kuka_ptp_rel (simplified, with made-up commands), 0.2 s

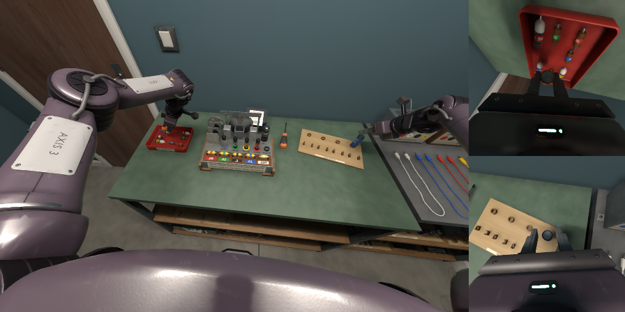R joints 83 52 -90 37 -50 19 67, 700 -526 113, 57 15 -81, 25 -97 0, 37. L joints 98 21 -131 50 -71 1 33, 664 379 86, 16 47 -87, -98 0 -17, 24. Torso joints 725. Base. Camera 131 6 607, 60 7 -80, 11 -99 0

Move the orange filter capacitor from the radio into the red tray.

R: PTP_REL {A1 -1.49, A2 -1.45, A3 -0.19, A4 -2.37, A5 1.22, A6 1.33, A7 -0.76}
L: PTP_REL {A1 -0.02, A2 -0.04, A3 -0.01, A4 -0.07, A5 0.00, A6 0.03, A7 -0.02}
L: GRIP(0.3)
